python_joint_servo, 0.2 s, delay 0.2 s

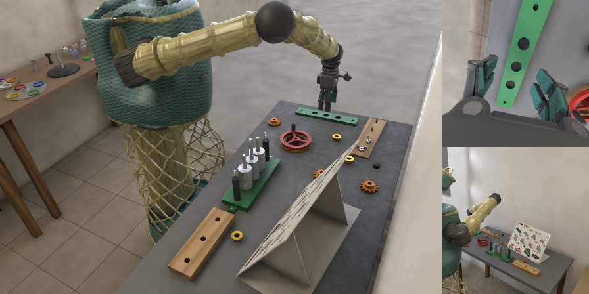R joints 110 -10 59 89 -67 -58 -94, 611 316 73, 1 0 -100, 1 -100 0, 72. Torso joints 645. Base. Camera 982 -1028 862, -47 65 -59, 85 52 -10
arm.servo_j([1.916, -0.182, 1.031, 1.549, -1.163, -1.014, -1.635])
arm.gripper.move(0.072)
torso.move(0.645)
base.move(0.000, 0.000, 0.000)

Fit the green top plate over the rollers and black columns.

arm.servo_j([1.901, -0.190, 1.009, 1.546, -1.176, -0.988, -1.627])
